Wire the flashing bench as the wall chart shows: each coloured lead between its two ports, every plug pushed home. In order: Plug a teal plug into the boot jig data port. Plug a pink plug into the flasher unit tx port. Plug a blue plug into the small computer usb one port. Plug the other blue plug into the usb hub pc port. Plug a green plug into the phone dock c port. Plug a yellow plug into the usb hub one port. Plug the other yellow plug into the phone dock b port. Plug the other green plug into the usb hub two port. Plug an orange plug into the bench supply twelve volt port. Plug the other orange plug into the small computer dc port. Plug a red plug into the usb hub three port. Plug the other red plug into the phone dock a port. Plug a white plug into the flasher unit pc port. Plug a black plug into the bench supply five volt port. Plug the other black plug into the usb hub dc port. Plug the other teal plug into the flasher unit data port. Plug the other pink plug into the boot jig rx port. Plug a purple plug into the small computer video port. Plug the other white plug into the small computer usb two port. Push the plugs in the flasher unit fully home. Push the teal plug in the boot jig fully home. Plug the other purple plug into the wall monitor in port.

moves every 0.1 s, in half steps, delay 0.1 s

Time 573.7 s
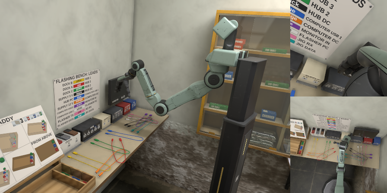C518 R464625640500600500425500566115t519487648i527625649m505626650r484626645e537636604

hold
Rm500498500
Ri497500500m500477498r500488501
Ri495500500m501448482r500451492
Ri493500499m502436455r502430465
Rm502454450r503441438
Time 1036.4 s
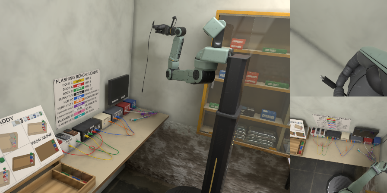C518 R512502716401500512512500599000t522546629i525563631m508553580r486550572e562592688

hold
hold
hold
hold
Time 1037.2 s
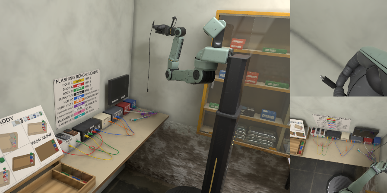C518 R512503714401497514514500599000t522546629i525563631m508553581r486550572e559594686

R453526426503520510500t501504498i501496498m500501500r500501499
R461524432501520504500m500501499r500501498
R467522437501520502500t501505497i501495497m500501497r500501497
R467522437500520500500t501506497m500500497r500501497
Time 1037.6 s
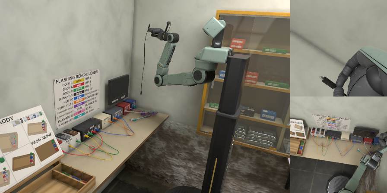C518 R503509699404490528528500596000t522546629i525563631m508553580r486550571e536603669

R464522434497520497500m500500497
R461524432496520495500m500500498r500501498
R460524430496518493500
R462524430495518489500
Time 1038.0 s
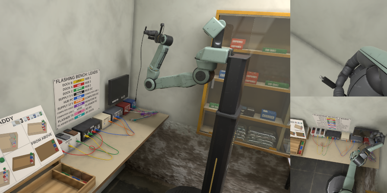C518 R496514685409492541541500591000t522546629i526563631m508554577r486551568e517606646

R462524428492514486500
R459526425492510486500
R458526423492506486500
R458526423492502488500
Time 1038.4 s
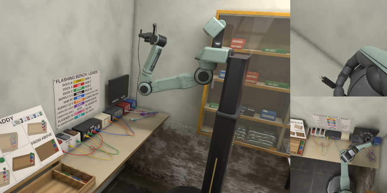C518 R489520670414502550550500587000t522546629i526563631m508554576r486552568e506607619

R459526425493500490500
R459526427493500492500t500505497m500500499
R459526427495500491500t500503498i500497498
R459526425496500493500i500498499m500500502r500499502
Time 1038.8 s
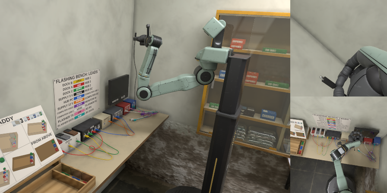C518 R480526653415512551551500586000t522546629i526563631m508554576r486552568e503609598

R459528425t500503499m500499504r500498503
R459528427m500499504r500498504
R459526427m500499503
R459526427
